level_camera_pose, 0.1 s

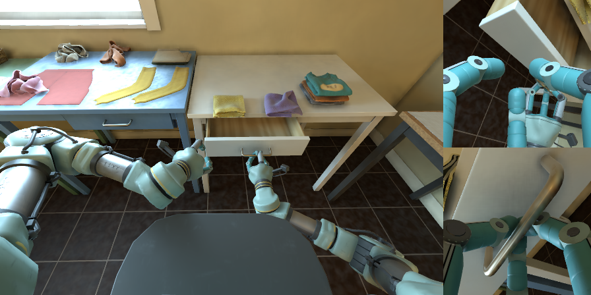R 147 577 466, 0 11 99, 0 99 -11, 0, tips 0 -6 142, 5 4 143, -5 3 143. L -67 460 367, 24 57 79, 16 -82 55, 27, tips 0 21 146, 19 -11 146, -19 -11 147. Base. Head 0 49. Camera 1293, 0 75 66, 100 0 0
R537644366500511599500599489000t500500500i500500500m500500500 L483615342524557579516418555027t500500500i500500500m500500500 B500500500 E500500

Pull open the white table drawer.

R536644360500511599500599489028t500519486i472483473m528484474 E500499
